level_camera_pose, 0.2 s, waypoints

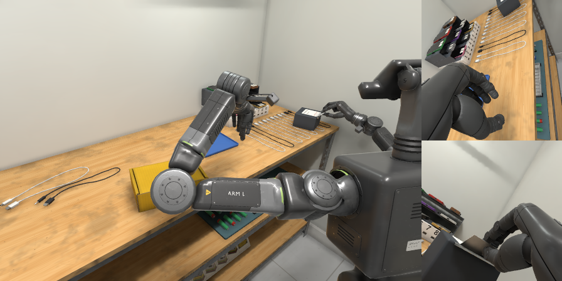R 591 468 1214, -67 42 61, -31 -91 29, 0, tips 15 40 123, 23 50 125, 6 51 125, -10 40 58, -21 40 53. L 121 371 750, 3 100 8, -36 8 -93, 26, tips 15 -26 124, 21 -67 126, 4 -67 125, -12 -68 122, -27 -70 109. Base. Camera 1384, 1 47 88, 100 -3 0
R648617553433542561469409529000t500500500i500500500m500500500r500500500l500500500 L530593437503600508464508407026t500500500i500500500m500500500r500500500l500500500 B500500500

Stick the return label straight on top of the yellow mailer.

R650608552433542561469409529000t502514494i498492497m499493496r500501499 L530593438503600508464508407026i500500499
